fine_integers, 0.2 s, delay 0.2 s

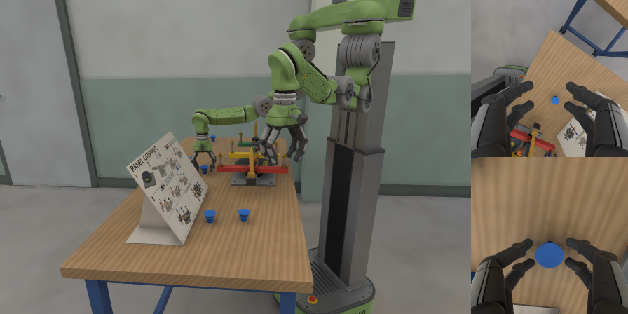R 562 -269 31, 0 -1 -100, -96 29 0, 51, tips 18 -34 147, 18 34 147, -18 34 146, -18 -34 147. L 490 400 295, 0 -1 -100, 100 7 0, 51, tips 18 33 147, 18 -33 147, -18 -34 146, -18 34 147. Base. Camera 875 1092 572, -31 -89 -33, -94 34 -2
56182,-26863,3149,18731,-25197,79,5137,1840,-3368,14670,1842,3369,14690,-1842,3371,14645,-1842,-3385,14665,49043,39967,29531,21361,22959,-34,5090,1818,3346,14676,1842,-3344,14671,-1842,-3391,14632,-1842,3356,14682,0,0,0

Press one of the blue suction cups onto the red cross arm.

56144,-26916,3039,18742,-25230,123,4812,1840,-3068,14670,1842,3069,14690,-1842,3071,14645,-1842,-3085,14665,49002,39973,29544,21354,22955,-58,5138,1819,3366,14679,1842,-3376,14676,-1842,-3384,14704,-1842,3335,14690,-2,-4,1
